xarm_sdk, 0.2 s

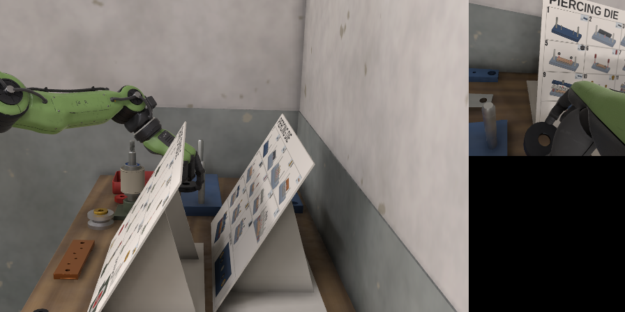R 512 -510 99, 34 4 -94, 13 -99 0, 32, tips 15 14 124, 15 78 126, 6 45 63, -10 43 56. Base. Camera -558 -1368 518, 80 54 -25, 57 -82 3
arm.set_servo_cartesian([512.3, -510.4, 99.2, 179.9, -20.1, 7.5])
arm.set_gripper_position(285)
arm.move_thumb(14.5, 14.3, 124.2)
arm.move_index(15.3, 78.1, 125.6)
arm.move_middle(6.4, 45.0, 62.7)
arm.move_ring(-9.8, 42.6, 56.1)
base.move(0.0, 0.0, 0.0)

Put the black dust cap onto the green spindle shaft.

arm.set_servo_cartesian([510.5, -500.8, 153.0, 179.9, -20.0, 1.5])
arm.set_gripper_position(151)
arm.move_thumb(15.7, 30.2, 122.2)
arm.move_index(16.0, 62.6, 123.4)
arm.move_middle(6.5, 45.0, 62.6)
arm.move_ring(-9.8, 42.6, 56.0)
